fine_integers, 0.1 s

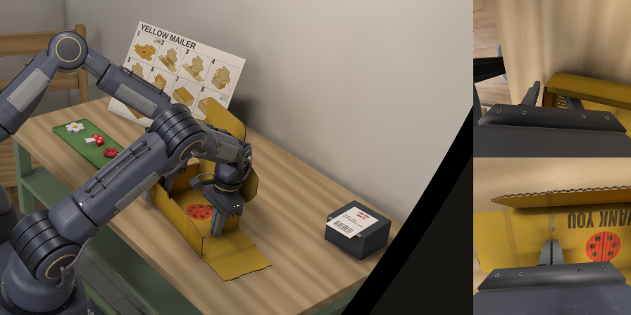R 537 -142 16, -16 2 -99, 9 100 1, 3. L 486 54 33, -22 8 -97, 97 -8 -23, 48. Base. Camera -442 -1342 1161, 56 65 -51, 78 -62 7
53731,-14171,1605,-1333,-29743,-210,253,48568,5384,3331,-21635,-19700,1672,4813,0,0,0

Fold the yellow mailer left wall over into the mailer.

53341,-14518,1034,-1374,-30582,23,1853,48343,4933,4265,-22216,-20179,1252,4813,21,-22,-4
